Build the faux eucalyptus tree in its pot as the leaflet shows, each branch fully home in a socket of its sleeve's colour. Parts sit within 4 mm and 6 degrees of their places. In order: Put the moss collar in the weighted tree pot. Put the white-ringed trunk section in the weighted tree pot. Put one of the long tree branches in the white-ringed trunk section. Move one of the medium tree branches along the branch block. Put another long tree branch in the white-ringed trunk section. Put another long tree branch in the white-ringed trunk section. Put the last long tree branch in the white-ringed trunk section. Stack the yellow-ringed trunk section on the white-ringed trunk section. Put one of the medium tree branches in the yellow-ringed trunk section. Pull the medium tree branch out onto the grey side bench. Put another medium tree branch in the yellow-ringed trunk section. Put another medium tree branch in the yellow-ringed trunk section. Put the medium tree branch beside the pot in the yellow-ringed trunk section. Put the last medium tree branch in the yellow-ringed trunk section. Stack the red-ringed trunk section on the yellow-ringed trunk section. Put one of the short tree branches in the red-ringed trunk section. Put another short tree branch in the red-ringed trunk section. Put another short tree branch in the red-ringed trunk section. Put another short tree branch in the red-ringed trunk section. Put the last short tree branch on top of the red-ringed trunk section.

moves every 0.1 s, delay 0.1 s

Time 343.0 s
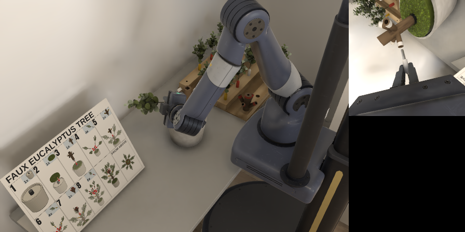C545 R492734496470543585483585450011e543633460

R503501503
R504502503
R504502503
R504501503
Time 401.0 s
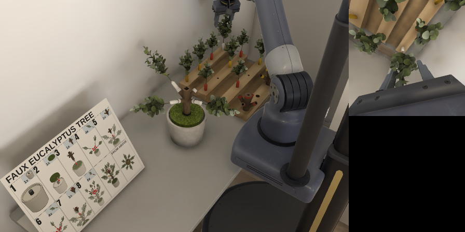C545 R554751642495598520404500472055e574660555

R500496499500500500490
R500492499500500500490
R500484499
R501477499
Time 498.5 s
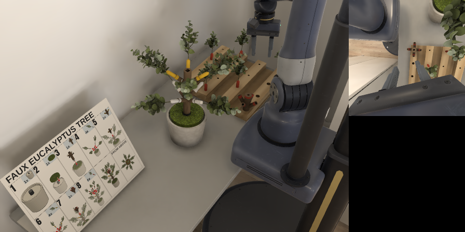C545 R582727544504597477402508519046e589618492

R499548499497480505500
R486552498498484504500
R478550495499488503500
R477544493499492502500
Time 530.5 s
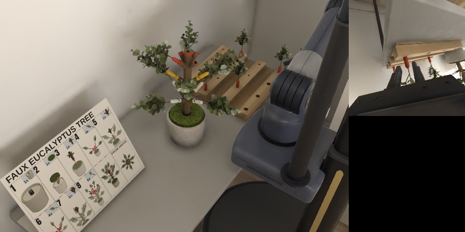C545 R619778597414550507491500400030e640682551

R485507500501500499500
R492503499501500499470
hold
hold
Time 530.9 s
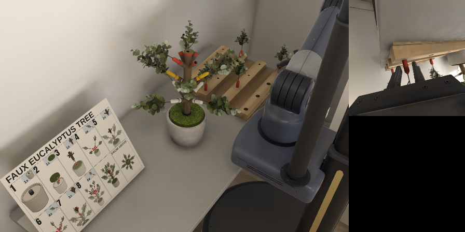C545 R613781597414551508491501400030e638682552

hold
hold
R499500500
hold
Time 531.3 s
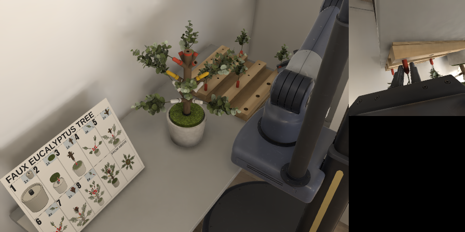C545 R613780597414551508491501400012e638682552

hold
R499499499
R499496499
R499490499
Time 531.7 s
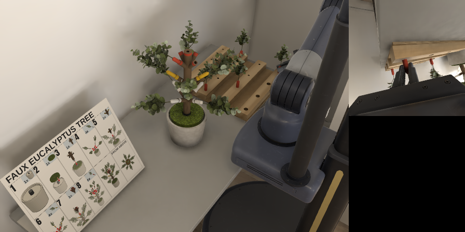C545 R613780597414551508491501400012e638681552

R500482499
R498474499500499500500
R491465496501496500500
R482456492502492499500
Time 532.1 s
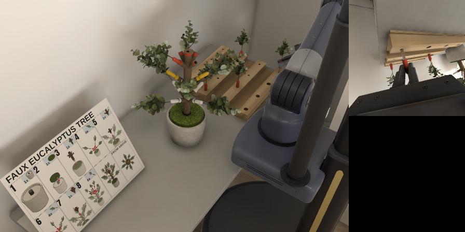C545 R612769597414551506494501400012e636673550

R474449486503489498500
R468446480504487497500
R466447475505486497500
R465448471504485497500
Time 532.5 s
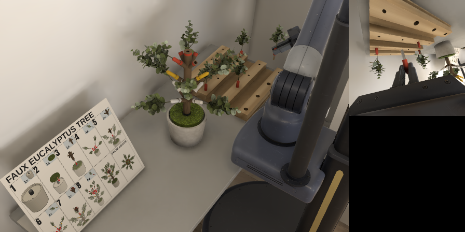C545 R601750590416554496509506401012e627657545

R464451468504484497500
R463455466504484497500
R461458463505483497500
R459463463505483497500
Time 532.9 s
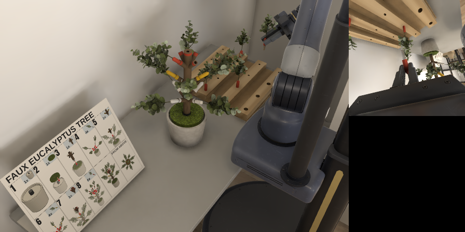C545 R585729576422559481532512406012e612638533

R457466463505481497500
R457470463506480497500
R455473462507479497500
R455476461507479497500
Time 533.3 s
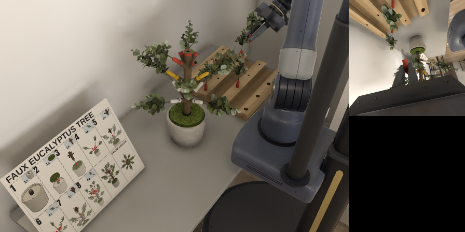C545 R567715560433566466558517420012e598626517

R455478461508478497500
R454479459509476498500
R455480457509475499500
R456480454509475499500
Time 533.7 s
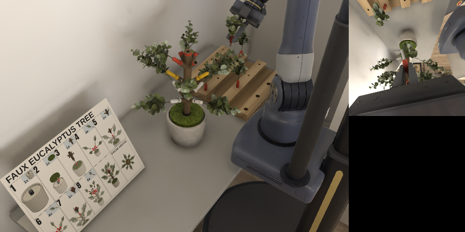C545 R544705541453575453584523452012e587619497

R460481451509475500500
R465481447510474501500
R471481444510474503500
R476482443509475503500
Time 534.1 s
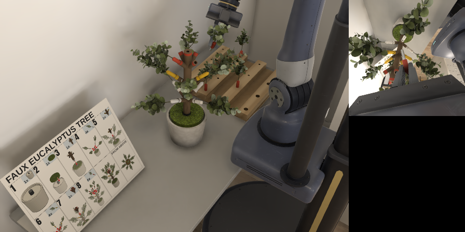C545 R530698521469581451595527485012e587617486

R483484446508477504500
R489486452507479504500
R495489463505484503500
R497492476502490502500
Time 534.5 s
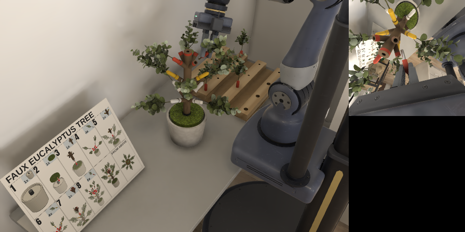C545 R524691498482587453592531523012e596617474

R499495487501494502500
R499498495
R500499498500499500500
hold
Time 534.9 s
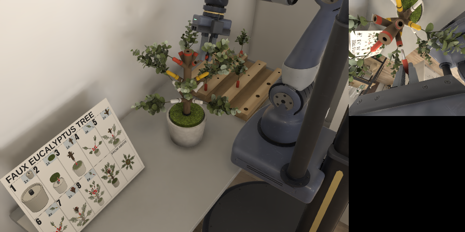C545 R523690494483587453590532528012e598618473

hold
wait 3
R501500502
hold
hold
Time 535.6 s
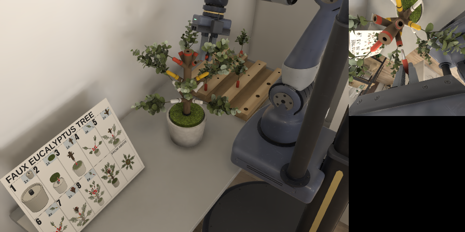C545 R523690494484587453590532528012e598618473

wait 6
R500500501
R498500501500501499500
R497501501
R497501502500501499500
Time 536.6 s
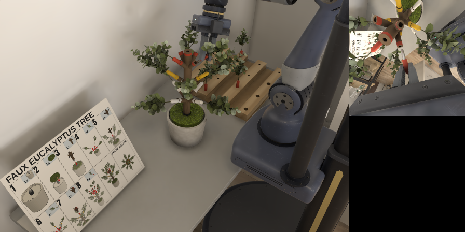C545 R523690494484587453591531527012e597617474

R498501502
R499502502
R499503502
R499503503
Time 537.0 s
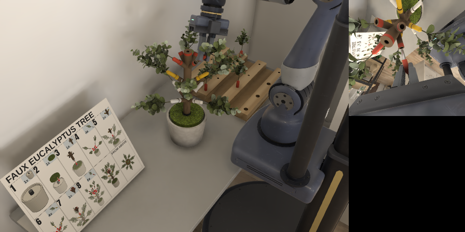C545 R522691495484587454591531527012e596617474

R499503503
R499502502
R498503502
R498504503
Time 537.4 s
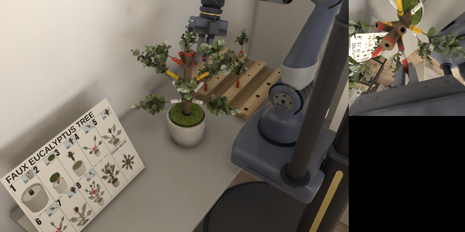C545 R521692496484587454591531527012e595617475

R498504503
R499504503
R499504503
R498504503
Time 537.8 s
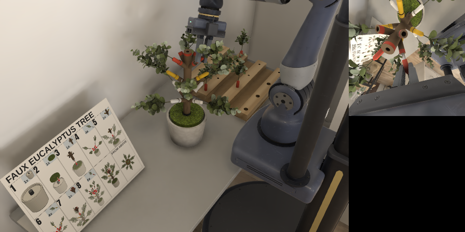C545 R520694497484587454591531527012e593617477

R498504503
R498504503
R498504503
R498503503
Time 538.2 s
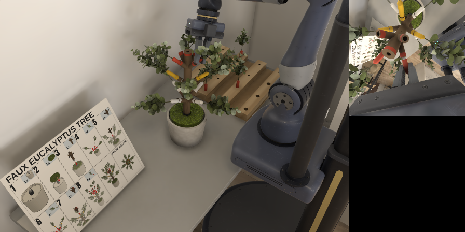C545 R519696498484587454591531527012e591617478

R499503502
R499503502
R501500500
hold
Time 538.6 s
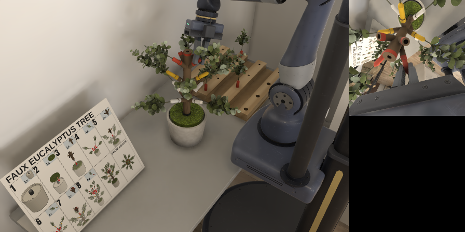C545 R518697499484587454591531527012e591617479

hold
hold
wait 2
R500500501500500500518
hold
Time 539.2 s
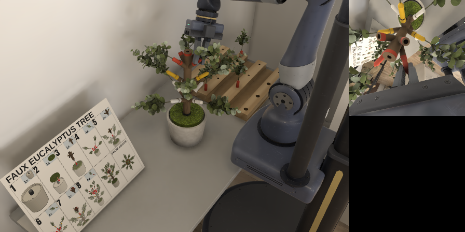C545 R519697499484587454591531527012e591617478

hold
hold
R501499500
R502495502
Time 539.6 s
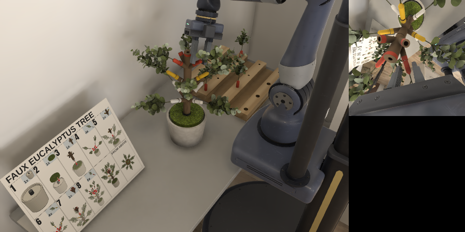C545 R519697499484587454591531527030e591617478

R502490506
R505488515499503499500
R510488526497508499500
R515498538494515499500
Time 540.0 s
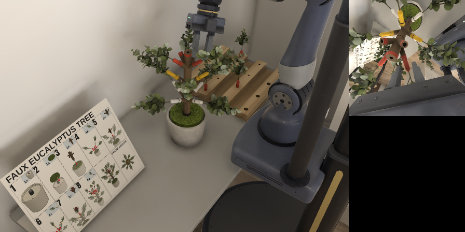C545 R521693505482586453593531521030e591617479

R520511548491521499500
R521519552489525499500
R521522553490526500500
R519523553491525501500
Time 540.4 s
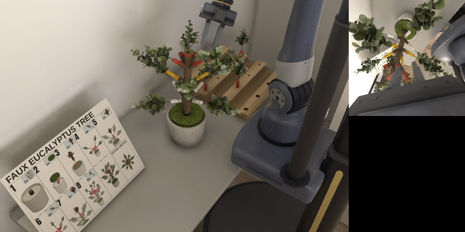C545 R530699527465579450594531483030e585618488

R518523555491525502500
R516525557491524502500
R514527558491522502500
R513530557492521502500
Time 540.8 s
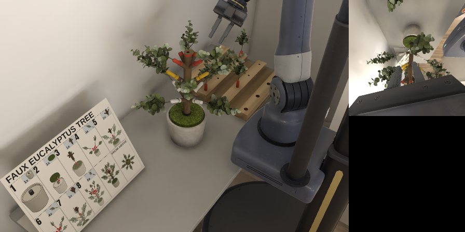C545 R537709551446571454581528448030e584622509

R514533557492521502500
R517535554493520502500
R520537551493520502500
R523538547493520502500
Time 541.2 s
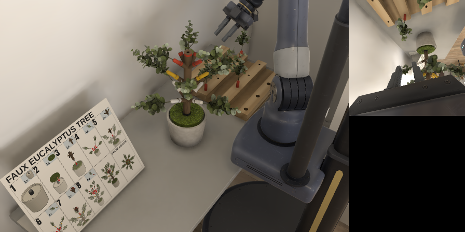C545 R543722572433564463563524426030e587630526

R527540544493520503500
R530543542494520503500
R532544538494519502500
R534545534493519502500
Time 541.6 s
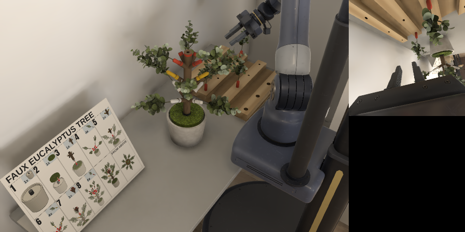C545 R556740591422558478538517409030e595644543

R536546531493519503500
R536547526493519503500
R538549523493519502500
R536545522494517502500
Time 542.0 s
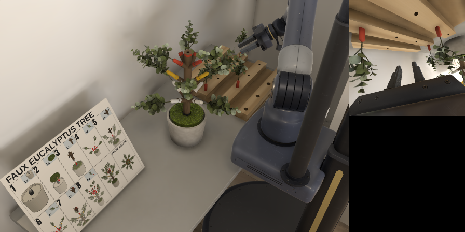C545 R572760604415553495511507401030e608661555

R532540524495515502500
R522528531496511501500
R511515537
R502505534500502500500
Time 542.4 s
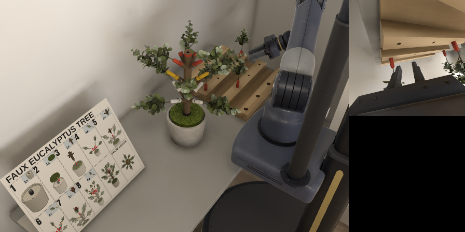C545 R584775616414550507492500400030e618678560

R499501526
R498498516
R498499507
R499499502
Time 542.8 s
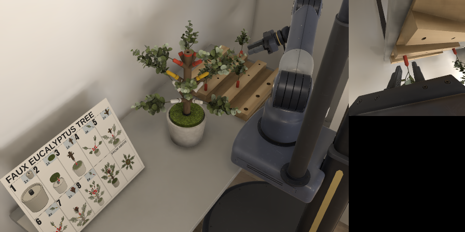C545 R584775626414550508491500400030e617687563

hold
hold
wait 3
R499498498
hold
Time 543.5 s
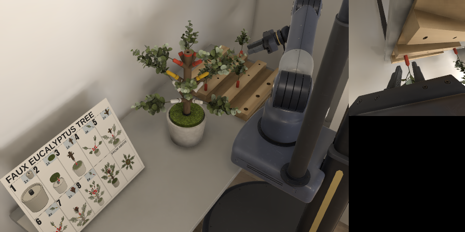C545 R584775626414550508491500400030e617687563

hold
hold
R496501499
R492503500
R486507500
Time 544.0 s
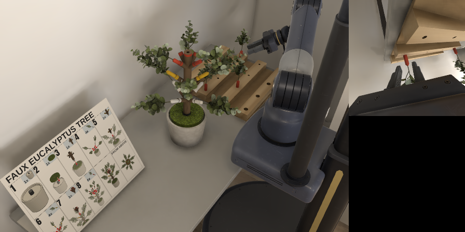C545 R583776626414550508491500400030e616687564

R482509500
R482509500
R485507500
R491504500
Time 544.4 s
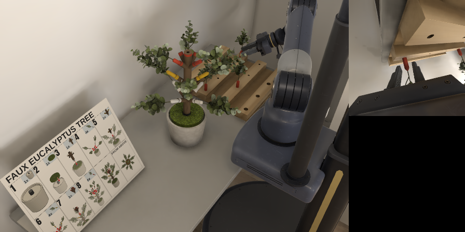C545 R576779626414550508491500400030e613689565

R496501500500499500470
hold
R499500499
hold
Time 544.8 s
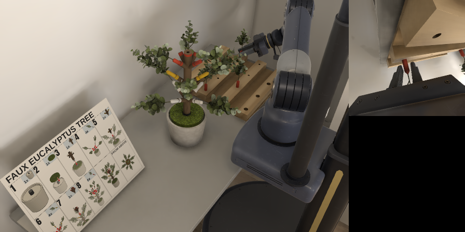C545 R574780627414550507492500400018e612690566

hold
hold
R500499499
R500495499
R500490499
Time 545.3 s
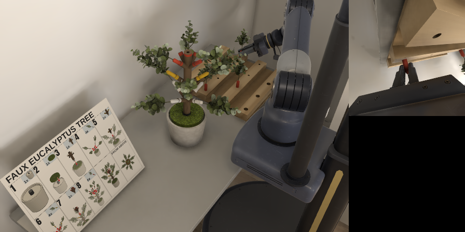C545 R574780627414550507492500400011e612690566

R499482499
R498474499
R490465497498499500500
R480457493496498499500
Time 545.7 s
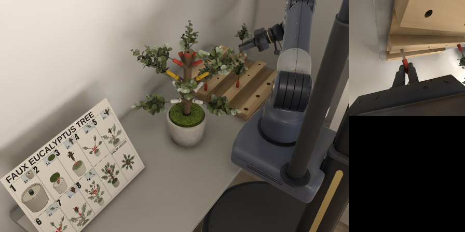C545 R573772627414551507492500400011e611684564

R471451489495497498500
R465446485494496497500
R464447480493496496500
R464447477493497496500
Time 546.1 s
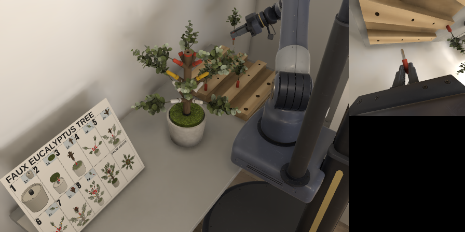C545 R558747620416555498496490401011e600662557

R465449473493497496500
R465449469494497496500
R467451465494497496500
R469452462494497496500
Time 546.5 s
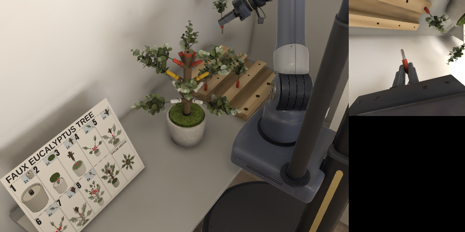C545 R543726608420559490499481402011e591644544

R471454458494497495500
R473457455494498495500
R475458452494498495500
R478460449494498495500
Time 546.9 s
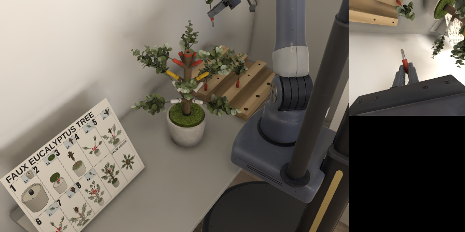C545 R531707589425564482500473404011e585630525

R482463446495499495500
R484465443495499494500
R486469441495499494500
R486473442495500494500
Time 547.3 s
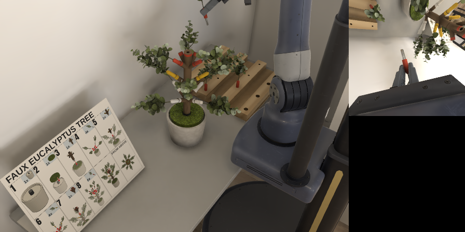C545 R523692564431569477498466406011e584620503

R483481444496500493500
R477488447496500493500
R470496451496501494500
R464501453496501494500
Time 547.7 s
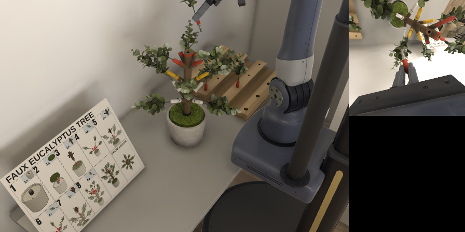C545 R513687541438574473493461408011e587617486

R464504458496501494500
R466505463497501496500
R474505472498501498500
R483503481499501499500
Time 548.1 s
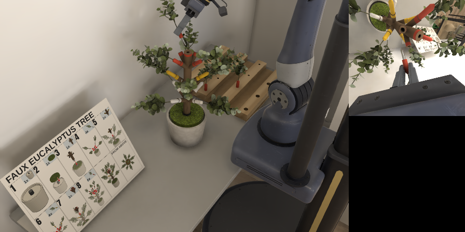C545 R500688526443577471489458410011e587617483

R491501490
R496500496499500500500
hold
R500500500500500500500
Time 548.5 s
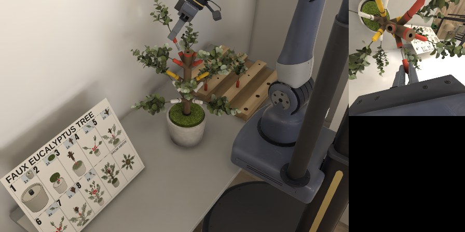C545 R496689522443577470488457411011e586617483

hold
hold
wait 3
R501500502
hold
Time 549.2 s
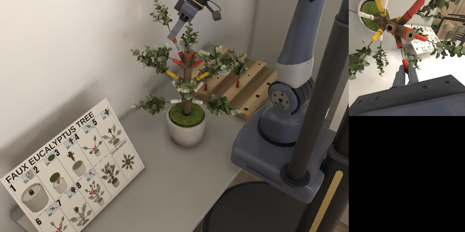C545 R496689522443577471488457411011e586617483

hold
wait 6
R501500500500500499500
R500502500
R500503500499500499500
